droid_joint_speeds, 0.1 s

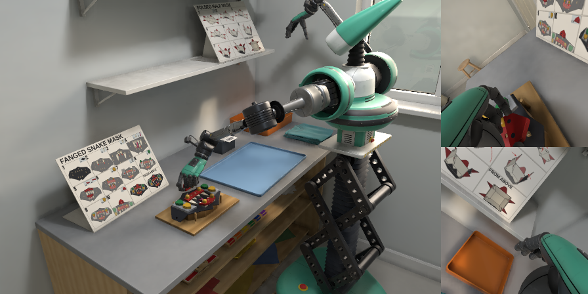R joints 106 53 -53 80 -104 104 -164, 510 -333 569, 0 0 -100, 99 10 0, 96, tips 15 -12 123, 21 106 124, 4 106 125, -13 107 122, -28 104 102. L joints 72 82 -100 94 45 -80 126, 375 589 79, 2 8 -100, 13 -99 -8, 24, tips 17 -20 106, 16 -75 108, 6 -44 63, -10 -43 56, -22 -42 51. Torso joints 351. Base. Camera -637 1414 827, 65 -65 -40, -71 -70 -2

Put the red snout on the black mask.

[0.01, -0.02, -0.01, -0.04, -0.01, 0.00, -0.01, 0.00, 0.000, 0.000, 0.000, 0.000, 0.000, 0.000, 0.000, 0.000, 0.000, 0.000, 0.000, 0.000, 0.000, 0.000, 0.000, 0.22, -0.03, -0.27, -0.03, 0.03, 0.04, 0.03, 0.91, 0.000, 0.000, 0.000, 0.000, 0.000, 0.000, 0.000, 0.000, 0.000, 0.000, 0.000, 0.000, 0.000, 0.000, 0.000, -0.003, 0.000, 0.000, 0.00]
